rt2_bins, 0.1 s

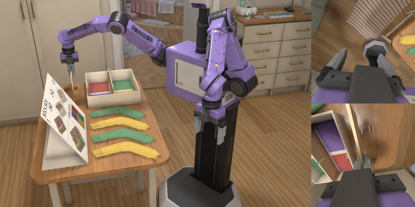R 383 -651 161, 0 0 -100, 84 -54 0, 9. L 412 325 220, 0 0 -100, 0 -100 0, 94. Base. Camera 1264 917 917, -61 -62 -48, -71 71 -1

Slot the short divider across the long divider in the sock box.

0 125 129 128 128 128 121 255 128 128 128 128 128 128 0 128 128 128
